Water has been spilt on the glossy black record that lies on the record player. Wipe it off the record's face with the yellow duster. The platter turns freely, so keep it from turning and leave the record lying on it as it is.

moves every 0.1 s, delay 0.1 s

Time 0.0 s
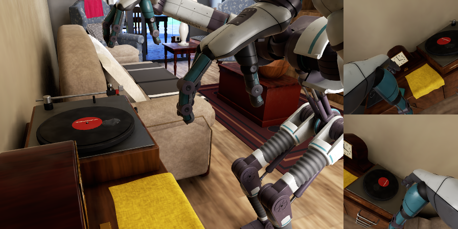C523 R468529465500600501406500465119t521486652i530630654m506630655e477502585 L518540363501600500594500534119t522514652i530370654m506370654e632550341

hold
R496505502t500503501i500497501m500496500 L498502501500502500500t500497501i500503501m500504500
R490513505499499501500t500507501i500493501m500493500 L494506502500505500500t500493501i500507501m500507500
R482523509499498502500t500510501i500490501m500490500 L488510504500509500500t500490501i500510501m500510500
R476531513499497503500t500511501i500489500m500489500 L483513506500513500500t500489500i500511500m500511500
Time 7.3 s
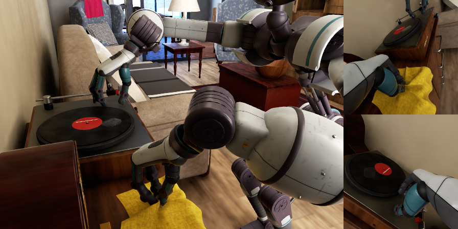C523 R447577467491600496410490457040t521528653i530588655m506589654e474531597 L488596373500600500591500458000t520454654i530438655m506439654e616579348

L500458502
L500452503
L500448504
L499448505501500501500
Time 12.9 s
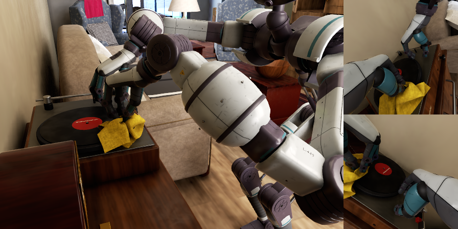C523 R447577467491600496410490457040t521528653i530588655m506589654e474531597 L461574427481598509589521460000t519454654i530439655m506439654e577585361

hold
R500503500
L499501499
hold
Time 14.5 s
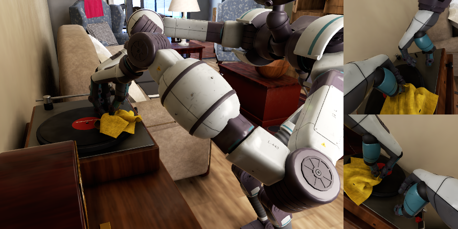C523 R447577467491600496410490457040t521528653i530589655m506589654e474531597 L448575437482598509589520460000t519454654i530439655m506439654e563586369

L494502472
L505502471
L514502475
L522502482
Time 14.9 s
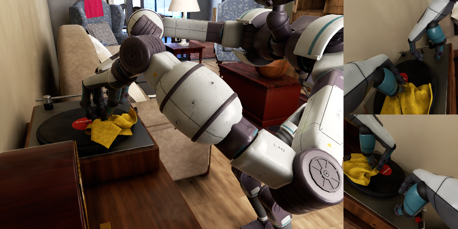C523 R447577467491600496410490457040t521528653i530588655m506589654e475531597 L447575427481598509589521460000t519454654i530439655m506439654e565585367

L526502491
L527502503
L523502513
L515503522
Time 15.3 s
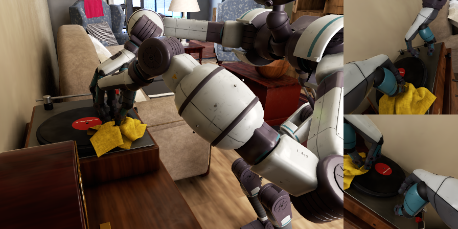C523 R447577467491600496410490457040t521528653i530588655m506589654e474531597 L458575425480598509589521460000t519454654i530439655m506439654e574586362

R499503500 L505502526
Ri501500499 L494502527
L484502522
L476502513
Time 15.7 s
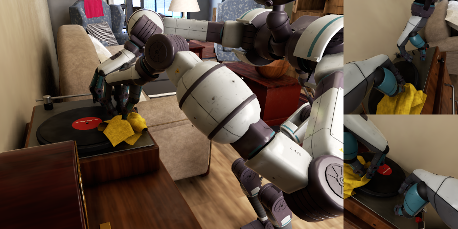C523 R447577467491600496410490457041t521528653i530589654m506589654e474531597 L459575435481598509589521460000t519454654i530439655m506439654e572587364

Ri500499500 L473502501
L476502490
R500503499 L483502480
Ri499499501 L494502475
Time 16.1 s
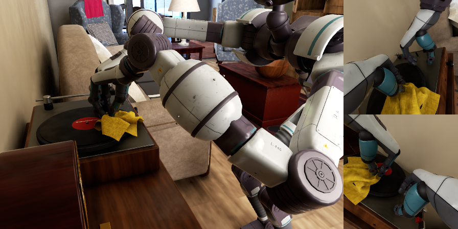C523 R447577467491600496410491457040t521528653i530588654m506589654e474531597 L449575435482598509589520460000t519454654i530439655m506439654e564586368

R499503500 L505502475
L516502482
L520502492
L519502505
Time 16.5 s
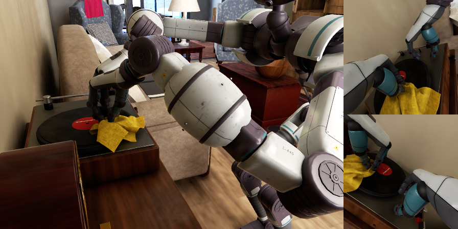C523 R447577467491600496410490457040t521528653i530588655m506589654e474531597 L452575427481598509589521460000t519454654i530439655m506439654e569586365

Ri500500501 L514499510
R499503501 L508493505
Ri500501500 L504485497
R500504500 L503476491
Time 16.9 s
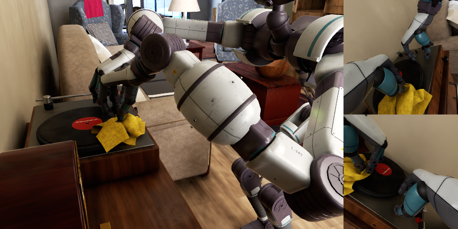C523 R447577467491600496410490457040t521528653i529588655m506589654e474531597 L458573429481598508589521460000t519454654i530439655m506439654e572586363

R500504500 L505468486
L508463479
Ri501500500 L512464472
Ri501500500 L515469466
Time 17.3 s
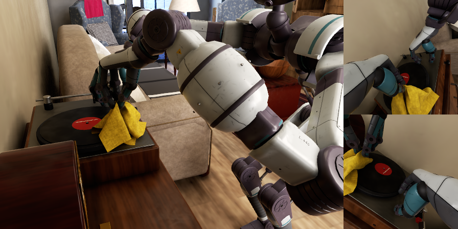C523 R447577467491600496410490457040t521528653i529589655m506589654e474531597 L460559422481598509589521460000t519454654i530439655m506439654e572580361

L517476461
L517482457
L517487457
L516490462
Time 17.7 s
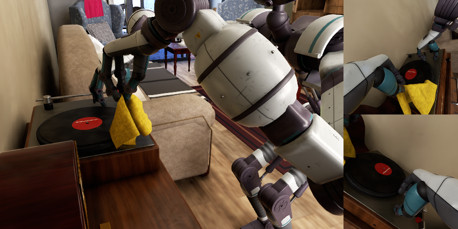C523 R447577467491600496410490457040t521528653i530588654m506589654e474532597 L468549405481598509589521460000t519454654i530439655m506439654e579574355

L512494470
L508497479
R499503501 L505500487
Ri500501501 L502500493
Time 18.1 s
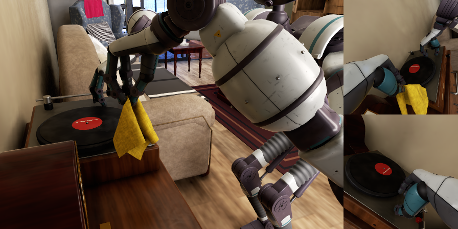C523 R447577467491600496410490457040t521528653i530588654m506589654e474532597 L473547394481598509589521460000t519454654i530439655m506439654e586572352

Ri499501501
R500503500
hold
hold
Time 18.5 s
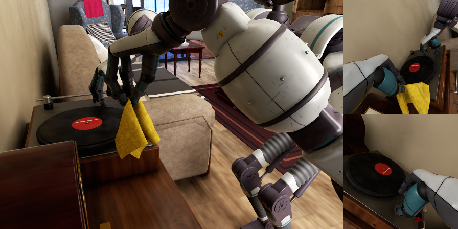C523 R447577467491600496410490457041t521528653i529589655m506589654e474531597 L473546393481598509589521460000t519454654i530439655m506439654e587571351

hold
hold
R499503501i501500499 L504504492499501498500
R499502501 L509509483498501495500
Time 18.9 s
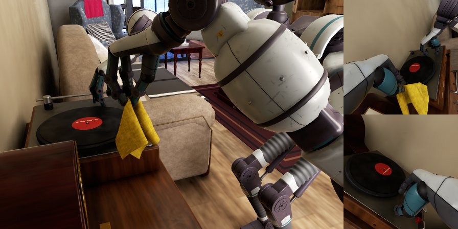C523 R447577467491600496410490457041t521528653i529589655m506589654e474531597 L473547393481598508589521460000t519454654i530439655m506439654e587571351

R500501501i500499499 L513515474497500492500
R500500502i500499500 L516522470496500491500
R500499503i500499500 L517531470496500491500
R501497503 L515540474496501492500
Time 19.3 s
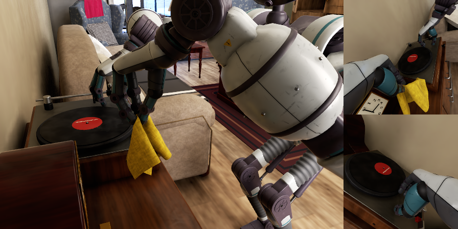C523 R447577468492600496410491457040t521528653i530589654m506589654e475531597 L479554381492600504590509458000t519454654i530439654m506439654e592570349

R501495503 L510547480497500494500
R501492505 L506551487498500496500
R504486509 L504553493
R506480512 L502552497e521514501
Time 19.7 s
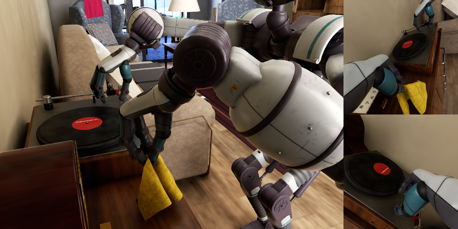C523 R448575470492600496410491457040t521528653i530588654m506589654e475531599 L484574374500600500591500458000t519454654i530439654m506439654e602574348

R510474512 L501546499
R514469511 L501537499
R517468509 L501527500
R516469508 L500517500
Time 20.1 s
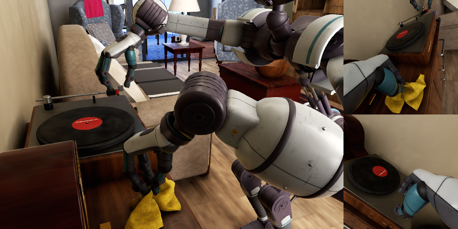C523 R452563474492600496410491457040t521528653i530588654m506589654e477526603 L484593373500600500591500458000t519454654i530439654m506439654e609580349

R515473507e505482504 L500508500
R513477506
R510483504
R507489502
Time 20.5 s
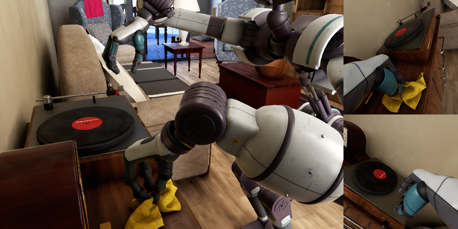C523 R459552477492600496410491457040t521528653i530588654m506589654e479519605 L484595373500600500591500458000t519454654i530439654m506439654e611581349

R503495501
R501498500
hold
hold
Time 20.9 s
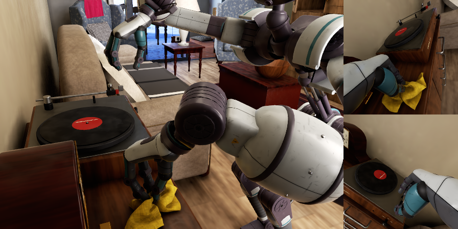C523 R460550478492600496410491457040t521528653i530588654m506589654e479518605 L484596373500600500591500458000t519454654i530439654m506439654e611582349

hold
hold
hold
hold
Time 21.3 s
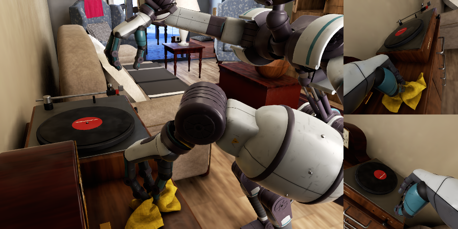C523 R460550477492600496410491457040t521528653i530588654m506589654e479518605 L484596373500600500591500458000t519454654i530439654m506439654e611582349

L500499500
hold
hold
hold
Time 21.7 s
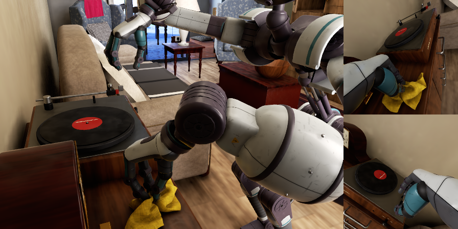C523 R460550477492600496410491457040t521528653i530588654m506589654e479518605 L484595373500600500591500458000t519454654i530439654m506439654e611581349

Lt506466486i499520491m501507496
L500499500t504487494i500498500m500492499
Lt502514499i500476501m500476501
L500498500t502527500i500468500m500471501
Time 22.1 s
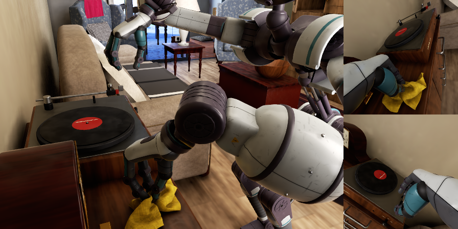C523 R460550477492600496410491457040t521528653i530588654m506589654e479518605 L484595373500600500591500458000t519453653i529436655m506435654e611581349

L500497500t502533501i500470499m501476500
L500495500t500519501i500482499m500484500
L500492500t500506500i500494500
L500486500i500499500
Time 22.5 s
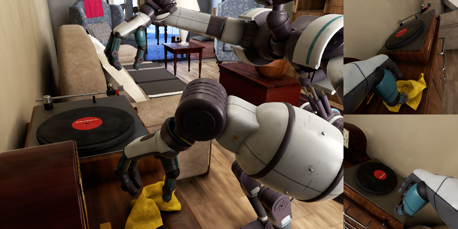C523 R460550477492600496410491457040t521528653i530588654m506589654e479518605 L484593373500600500591500458056t521482653i530404655m506406654e610581349

L501477500m500499500
L502469501
L506460502
L511455505
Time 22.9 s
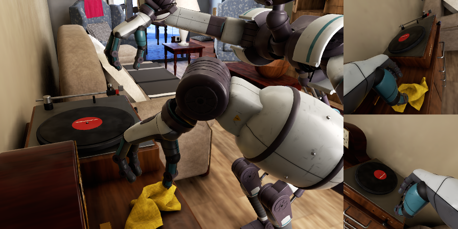C523 R460550477492600496410491457040t521528653i530588654m506589654e479518605 L485583373500600500591500458057t521481654i530404655m506404655e608578348

L519456507
L525460509
L527467509
L524475509
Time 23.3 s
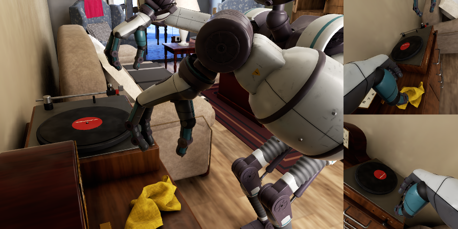C523 R460550477492600496410491457040t521528653i530588654m506589654e479518605 L493565377499600500591501458057t521481654i530404655m506404655e608571346

L519483507
L513488505
hold
L502498500
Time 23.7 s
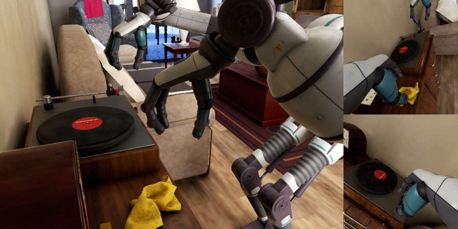C523 R460550477492600496410491457040t521528653i530588654m506589654e479518605 L501558379499600500591500458057t521481654i530404655m506404655e613568345

L500500500
hold
hold
hold
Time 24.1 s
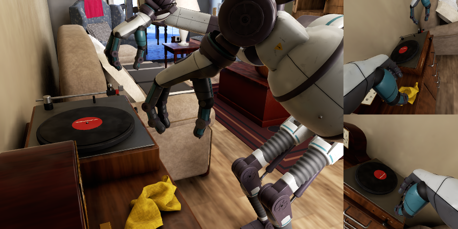C523 R460550477492600496410491457040t521528653i530588654m506589654e479518605 L501558379500600500591500458057t521481654i530404655m506404655e613567345

hold
hold
hold
hold
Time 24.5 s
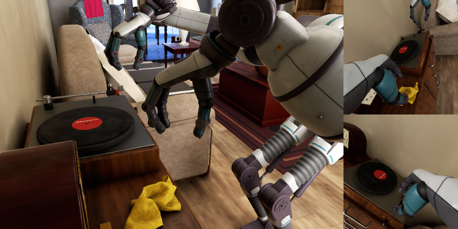C523 R460550477492600496410491457040t521528653i530588654m506589654e479518605 L501558379500600500591500458057t521481654i530404655m506404655e613567345

hold
hold
hold
hold
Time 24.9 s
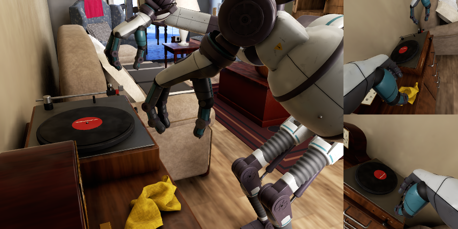C523 R460550477492600496410491457040t521528653i530588654m506589654e479518605 L501558379500600500591500458057t521481654i530404655m506404655e613567345

hold
hold
hold
hold
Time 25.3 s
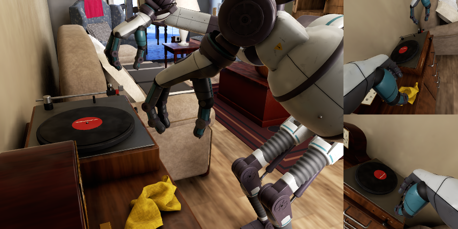C523 R460550477492600496410491457040t521528653i530588654m506589654e479518605 L501558379500600500591500458057t521481654i530404655m506404655e613567345

hold
hold
hold
hold
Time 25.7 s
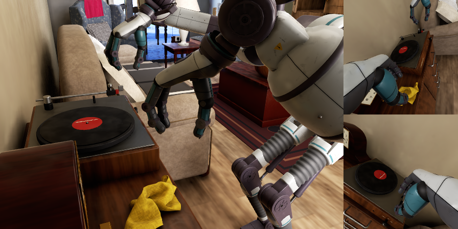C523 R460550477492600496410491457040t521528653i530588654m506589654e479518605 L501558379500600500591500458057t521481654i530404655m506404655e613567345

hold
hold
hold
hold
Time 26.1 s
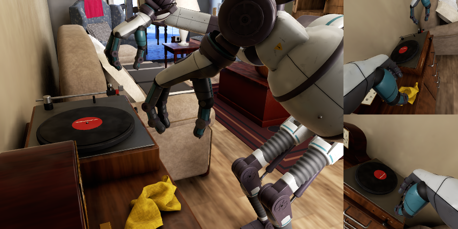C523 R460550477492600496410491457040t521528653i530588654m506589654e479518605 L501558379500600500591500458057t521481654i530404655m506404655e613567345

hold
hold
hold
hold
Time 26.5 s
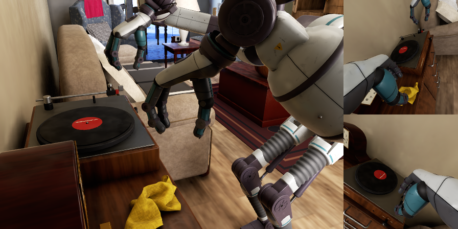C523 R460550477492600496410491457040t521528653i530588654m506589654e479518605 L501558379500600500591500458057t521481654i530404655m506404655e613567345

hold
hold
hold
hold
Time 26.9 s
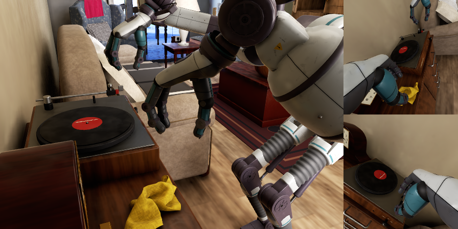C523 R460550477492600496410491457040t521528653i530588654m506589654e479518605 L501558379500600500591500458057t521481654i530404655m506404655e613567345

hold
hold
hold
hold
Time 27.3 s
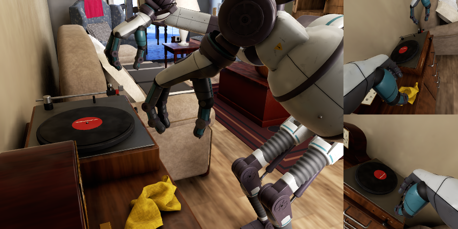C523 R460550477492600496410491457040t521528653i530588654m506589654e479518605 L501558379500600500591500458057t521481654i530404655m506404655e613567345

hold
hold
hold
hold
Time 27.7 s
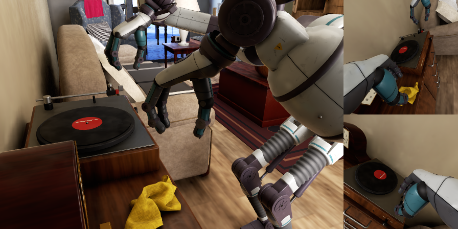C523 R460550477492600496410491457040t521528653i530588654m506589654e479518605 L501558379500600500591500458057t521481654i530404655m506404655e613567345

hold
hold
hold
hold
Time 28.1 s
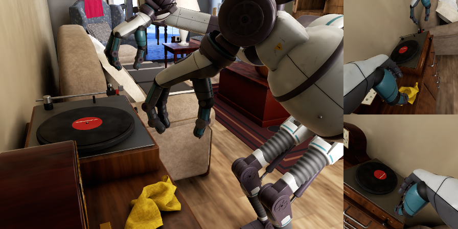C523 R460550477492600496410491457040t521528653i530588654m506589654e479518605 L501558379500600500591500458057t521481654i530404655m506404655e613567345

hold
hold
hold
hold
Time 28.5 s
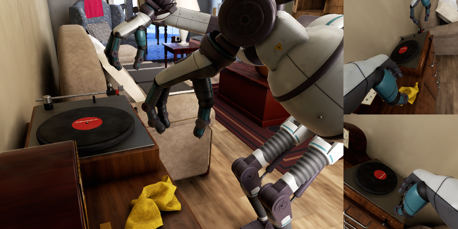C523 R460550477492600496410491457040t521528653i530588654m506589654e479518605 L501558379500600500591500458057t521481654i530404655m506404655e613567345

done
